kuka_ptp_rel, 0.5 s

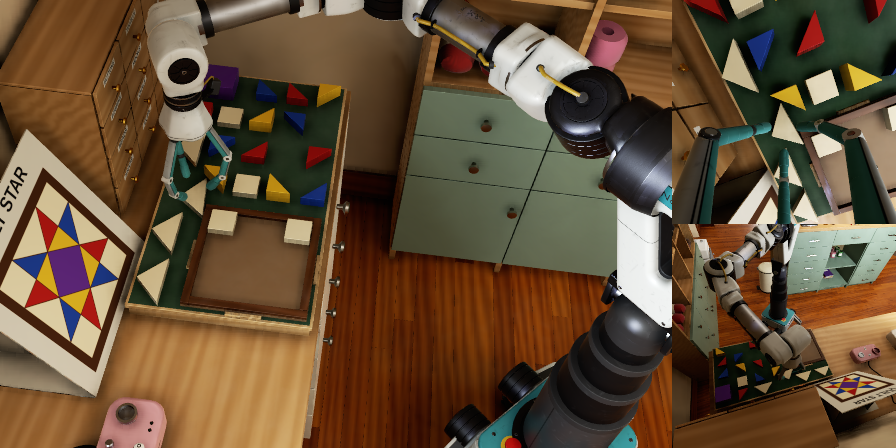R joints 56 91 -59 72 -87 83 79, 414 -677 79, 0 0 -100, 14 99 0, 44, tips 0 -29 199, 25 14 200, -25 14 200. Torso joints 308. Base. Camera 855 156 1165, -43 -44 -79, -77 63 6

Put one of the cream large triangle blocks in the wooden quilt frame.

PTP_REL {A1 -0.91, A2 -0.64, A3 -0.72, A4 -0.83, A5 0.47, A6 -1.57, A7 -0.20}
GRIP(44.6)
